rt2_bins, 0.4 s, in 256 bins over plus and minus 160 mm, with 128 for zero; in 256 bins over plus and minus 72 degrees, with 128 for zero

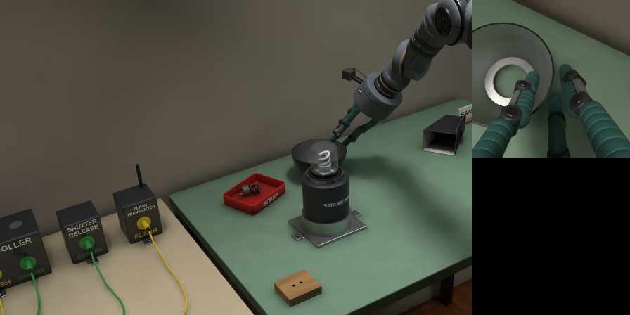R 745 114 884, 57 28 -77, 80 -39 45, 30. Camera -377 885 1538, 82 -35 -45, -44 -89 -10

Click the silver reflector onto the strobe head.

0 133 129 112 128 128 128 196
